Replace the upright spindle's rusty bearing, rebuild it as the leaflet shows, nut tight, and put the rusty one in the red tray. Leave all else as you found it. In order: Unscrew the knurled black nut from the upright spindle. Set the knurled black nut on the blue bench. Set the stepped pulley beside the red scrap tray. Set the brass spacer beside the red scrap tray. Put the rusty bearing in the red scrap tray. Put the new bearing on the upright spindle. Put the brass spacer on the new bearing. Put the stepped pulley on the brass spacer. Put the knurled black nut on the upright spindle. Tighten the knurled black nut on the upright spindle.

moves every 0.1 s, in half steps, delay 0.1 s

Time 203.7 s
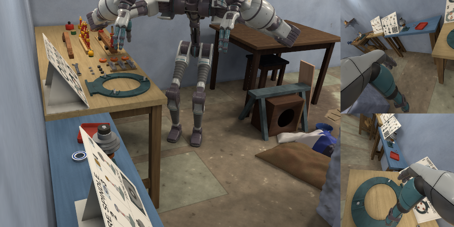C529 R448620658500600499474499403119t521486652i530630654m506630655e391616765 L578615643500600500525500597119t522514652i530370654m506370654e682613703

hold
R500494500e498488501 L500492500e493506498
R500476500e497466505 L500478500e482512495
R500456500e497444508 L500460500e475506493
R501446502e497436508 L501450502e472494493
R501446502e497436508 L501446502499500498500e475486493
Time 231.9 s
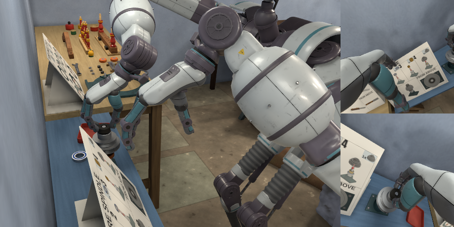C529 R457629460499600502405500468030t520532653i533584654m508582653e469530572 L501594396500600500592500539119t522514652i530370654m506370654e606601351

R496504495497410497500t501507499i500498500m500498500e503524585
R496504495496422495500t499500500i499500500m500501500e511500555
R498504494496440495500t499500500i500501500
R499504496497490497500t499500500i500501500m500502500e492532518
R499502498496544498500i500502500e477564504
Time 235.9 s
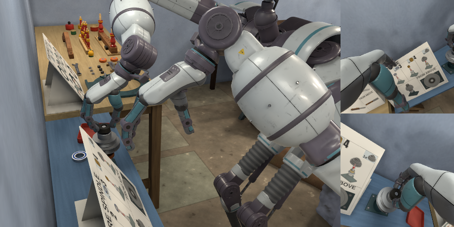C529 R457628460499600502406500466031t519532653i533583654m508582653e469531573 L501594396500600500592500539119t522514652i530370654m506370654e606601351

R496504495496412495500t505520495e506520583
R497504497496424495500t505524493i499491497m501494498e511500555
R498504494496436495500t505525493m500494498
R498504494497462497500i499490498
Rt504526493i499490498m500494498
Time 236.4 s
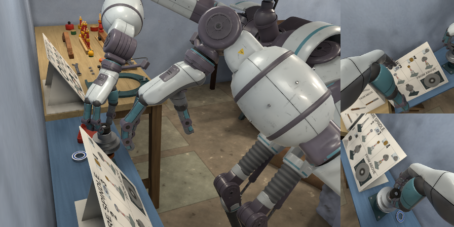C529 R456628460499600501451500413030t521532653i533583654m509581653e471533590 L501594396501600500592500539119t522514652i530370654m506370654e606601351

Rt504527492m500494498
Rt504526492
R500502494t503518496i499493498m500496499
Rt501505499i500498500m500499500
R500502494500508497500t500499500i500501500m500501500e493520501
R500502494500534497500e483548499
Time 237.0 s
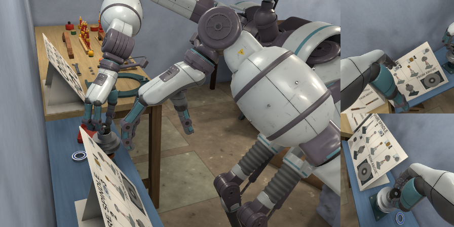C529 R456628460499600500453500412031t521531653i534583654m508582653e471534592 L501594396501600500592500539119t522514652i530370654m506370654e606601351

R500502497499562498500t501500500i500501500m500501500e477562489
R500502497497584500500i500502500m500501500
R500500497498594501500t501498500i500504500m500504500
R502500496501602502500t501497500i500504500
R502500496501610502500m500503500e494480381
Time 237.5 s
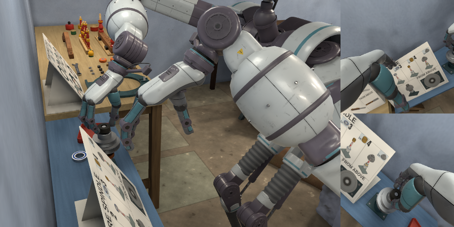C529 R456629460500600500414500449037t520528653i534586654m508584653e466542585 L501594396501600499592500539119t522514652i530370654m506370654e606601351

R502500496501616502500m500502500
R502500499501618502500i500501500m500503501
R502500499504618502500i500501500e510486372
R502502499504616502500i500502500m501503501e528454371
R503498497504616502500e532458384
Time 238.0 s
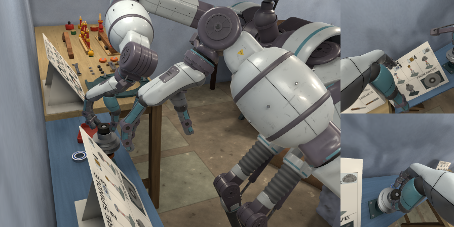C529 R456629460501600498411501546043t521526653i534589654m508589654e466539556 L501594395501600499592499539119t522514652i530370654m506370654e606601351

R503498497503618500500
R502498499503618500500e506524437
R497502500502616499500
R499500498502616499500t500503500i500498500m500498500
R500502500502616499500t500505500i500496500m500495500e489538494
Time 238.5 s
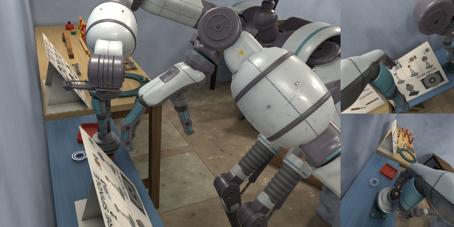C529 R456628459499600499494501600045t521526653i534591654m509590654e470538537 L501594395501600500592500539119t522514652i530370654m506370654e606601351

R502500499500614497500
R502500499500608497500t500504500i500496500m500495500e487522525
R500500500500588497500t500503500i500501500m500501500
R500500500500550497500t500499500i499500500m500499500
R500500500500502497500t501510498i499495499m499495498
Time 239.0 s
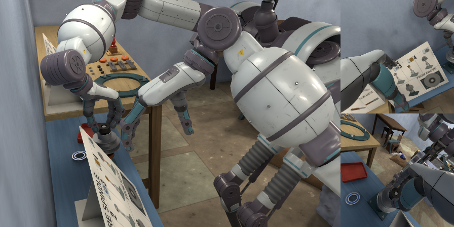C529 R456629459499600500577501564035t521531653i534587654m509585654e467545540 L501594396501600500592500539119t522514652i530370654m506370654e606601351

R502500499500454497500t502524493i498487497m499487496
R502500499499418498500t504536487i498482495m499482493e512484468
R503500500500398500500t503534488
R501500502501388502500i498482495
R498500501501386502500t502531489m499484494e511466498
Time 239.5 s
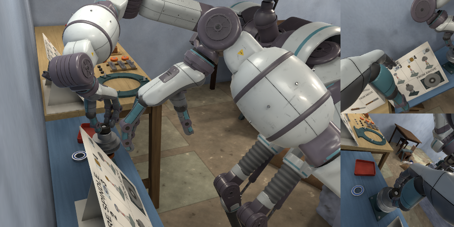C529 R456629459500600499543500591029t522535652i533586654m509583654e468543536 L501594395501600500592499539119t522514652i530370654m506370654e606601351

R498500501500386500500t502528491i499484496m500486495
R498500501500386500500t502525492i499486497m500488496
R496502501500386500500t502521494i499488498m500489497e502464551
R496502501498388501500t502519495i499490498m500491497
R496502501498388501500t503516496i499492498m500492497
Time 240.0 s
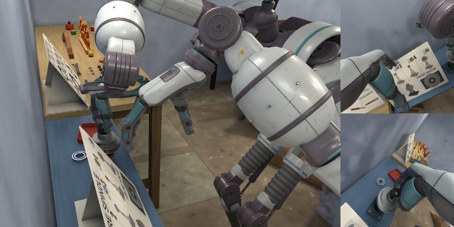C529 R457628460501600500443500582030t520534652i533585654m509583654e470535542 L501594396501600500592500539119t522514652i530370654m506370654e606601351

R494504500500386500500t504514497i499494499m500493498e495482597
R494504500499386498500t504512497i499495499m500494498
R494504500499386498500t504514497e496502623
R494504500496388498500i500495499
R496504498497394497500t503517496i500494499e501524619
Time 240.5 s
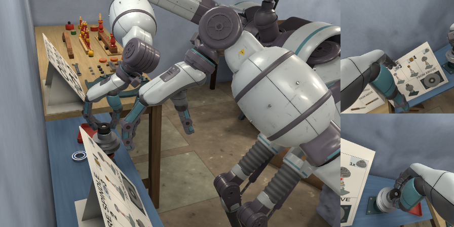C529 R457628460500600502400500493031t520532653i533584654m509582654e469531567 L501594396500600500592500539119t522514652i530370654m506370654e606601351

R496504498497402497500t502514497i500495499
R497506497497412497500t500505499i500498499m500499499e506518577
R497506497496422495500t499500500i499500500m500501500e511500552
R497504497496450495500t500499500i499501500e505506533
R500504497497508497500t500499500i500501500m500501500e488540513
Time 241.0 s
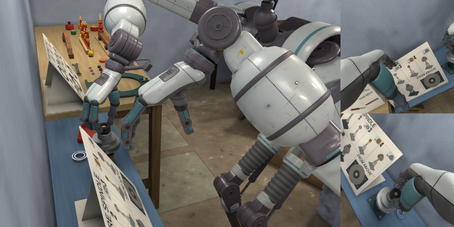C529 R457628460499600501440500420032t521531653i533584654m509582653e470534589 L501594396501600500592500539119t522514652i530370654m506370654e606601351

R499504498497556497500i500502500m500502500e475568496
R499502498497584500500t500498500i500503500m500504500e475550463
R499500498498596501500t501496500i500505500m500507500
R500498497500604503500t501496500i500503500
R502498496501610502500i501502500e495476376
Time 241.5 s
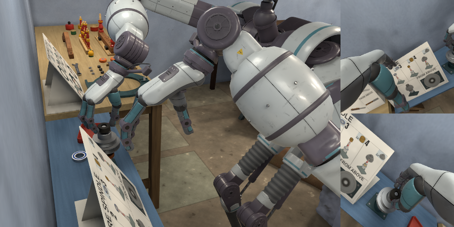C529 R456628460501600499412500452040t520527653i533588654m509587654e466543585 L501594396501600499592499539119t522514652i530370654m506370654e606601351

R502500496501616502500t501499500e503468364
R500500497504618502500e507476366
R502500499504616502500e513484372
R502498499504616502500e525466380
R502498499504616502500e537450382
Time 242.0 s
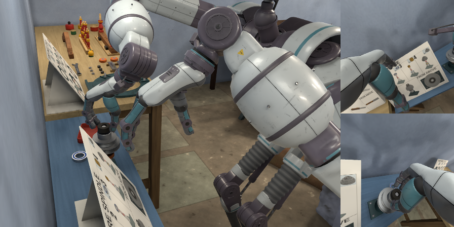C529 R456629460501600498413501549045t521525653i534590654m509591654e466538555 L501594395501600499592499539119t522514652i530370654m506370654e605601351

R502496496503616500500e530470404
R502496496503616500500
R499498498502616499500e499532456
R497500500502616499500t500503500i500498500m500498500
R499500498502616499500t500505500i500496500m500496500
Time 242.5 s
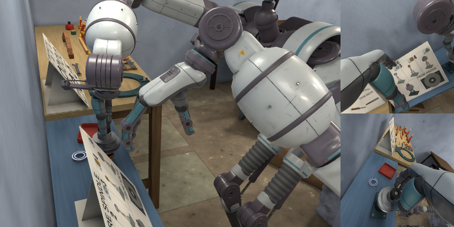C529 R457628459499600499498501600045t522525653i534590654m509591654e471535535 L501594395501600500592500539119t522514652i530370654m506370654e606601351

R502498499502612499500e487528509
R502498499500606497500t500504500i500496500m500496500
R502496499500580497500t500503500i500502500m500496500
R498498501500542497500t500503500
R500500500499492498500t500505499i499497500m500499500
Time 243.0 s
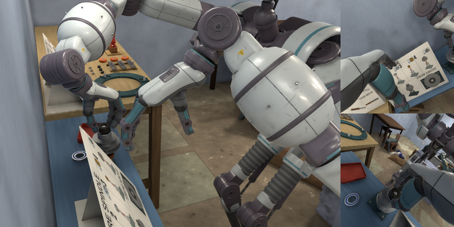C529 R456629460499600500578500562035t522530653i534586654m509585654e468542539 L501594396501600500592500539119t522514652i530370654m506370654e606601351

R502500499499444498500t501518495i499489498m500494497e510488475
R502500499502412499500t502527492i498485497m500489496
R502498499502394499500t502529490i498486496m500487495
R501498502500388500500t503531490i498484496m499486495e514470488
R500498503498386501500t503531489i498483495m499485494
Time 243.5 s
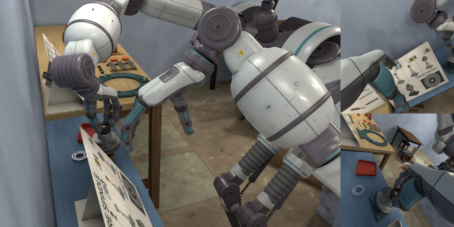C529 R456629459501600500539500592030t522534652i534585654m509584653e470540535 L501594395501600500592499539119t522514652i530370654m506370654e606601351

R500498503500386503500t503530490m499486495e512456519
R498500501501386502500t504528491i498486496m500488496
R497500500501386502500t504525492i498488497m500489496
R496500501500386500500t504522494i499489498m500491497e500466572
R494500502498386501500t504520495i499491498
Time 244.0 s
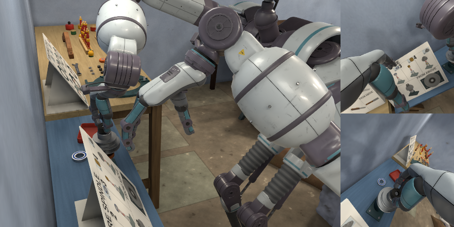C529 R457628460501600501440500580029t520534652i533584654m508584653e471531542 L501594395501600500592500539119t522514652i530370654m506370654e606601351

R494502502497388500500t504518495m501492498e495484603
R493502501497388500500t504517495i499493498m501494498
R494502500499386498500t504516496i499494498e495506624
R494502500499388498500t504516496i499495499m500495498
R496502498497396497500t504521494i499493498m500493497e500524615
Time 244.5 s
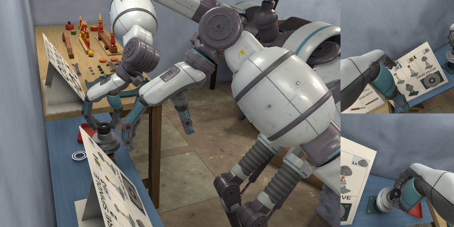C529 R457628460500600502401500489030t520532653i533583654m509583653e470527567 L501594396500600500592500539119t522514652i530370654m506370654e606601351

R496504498496404495500t504525493i499491498m500492497
R496504498496416495500t504526492i499490497m500491497e505516573
R496504498497426497500t504529492i499487497m500489497e510498547
R497504497497444497500t503528492
R497504497497472497500
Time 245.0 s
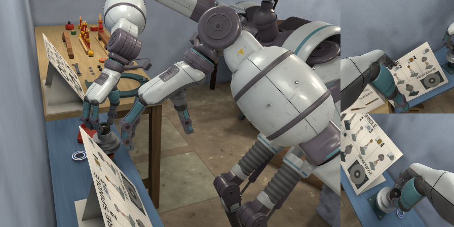C529 R457628461499600501442500419030t522533652i534583654m509582653e471530588 L501594396501600500592500539119t522514652i530370654m506370654e606601351

R497504497497492497500t503525493i498489497m500491497
Rt503521495i498492498m500493498e500498497
Rt503518495i498493498m500494498
Rt503516496i499494498m500495498
Rt501509498i499496499m500497499
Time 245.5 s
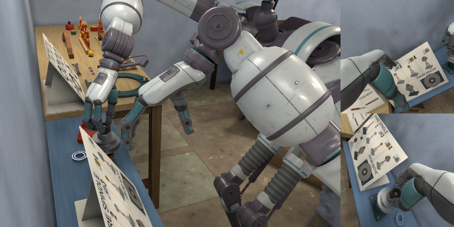C529 R457628460499600500453500412030t521532653i534583654m509582653e472530590 L501594396501600500592500539119t522514652i530370654m506370654e606601351

R497502497t500501500i500499500m500499500e494516502
R499502496500516497500t500499500i500501500m500501500e488530505
R500504497500544497500e479554500
R499502498499570498500i500501500m500501500e474564488
R497502500498588501500t501500500i500502500m500501500e476546457
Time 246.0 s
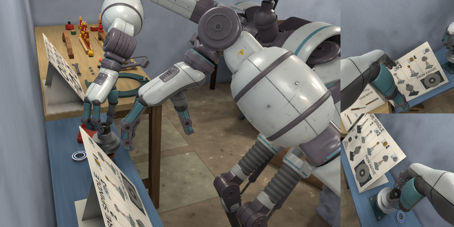C529 R457628460500600501442500418034t520530653i534584654m509584653e470536591 L501594396501600500592500539119t522514652i530370654m506370654e606601351

R499500498500598503500t501497500i500505500m500504500
R502500496501606502500t501495500i500506500m500506500e490482392
R502500493501612502500i500504501m500505501
R502500496503616503500e503472364
R502500499504616502500t501500500e510474366
